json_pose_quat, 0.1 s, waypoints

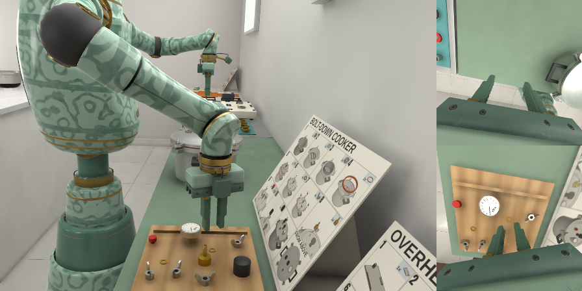R 338 -475 74, 0 1 -100, 96 27 1, 22. L 411 329 254, 0 0 -100, -13 -99 0, 60. Base. Camera 242 -1114 422, 15 95 -27, 99 -14 4
{"right": {"position": [0.338, -0.475, 0.074], "rotation": [0.002, -0.606, -0.796, -0.007], "gripper": 0.022}, "left": {"position": [0.411, 0.329, 0.254], "rotation": [0.001, -0.998, 0.064, 0.002], "gripper": 0.060}, "base": [0.000, 0.000, 0.000]}

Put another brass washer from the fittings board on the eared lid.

{"right": {"position": [0.337, -0.475, 0.042], "rotation": [0.000, -0.610, -0.792, -0.001]}, "left": {"position": [0.411, 0.328, 0.254], "rotation": [0.003, -0.998, 0.064, 0.001]}}
